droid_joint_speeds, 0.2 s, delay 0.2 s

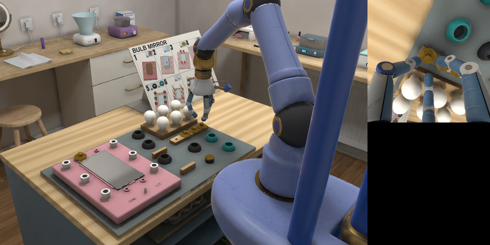R joints 33 44 14 90 -13 50 -104, 509 -205 75, -1 1 -100, 0 100 1, 30, tips 0 -23 147, 20 11 146, -20 12 147. Torso joints 572. Base. Camera -315 753 696, 61 -64 -46, -72 -69 1

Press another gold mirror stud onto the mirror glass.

[0.02, 0.01, 0.01, 0.00, -0.01, 0.01, -0.05, 0.78, 0.000, 0.000, 0.000, 0.000, 0.000, 0.000, 0.000, 0.000, 0.000, 0.000, 0.000, 0.000, 0.00]
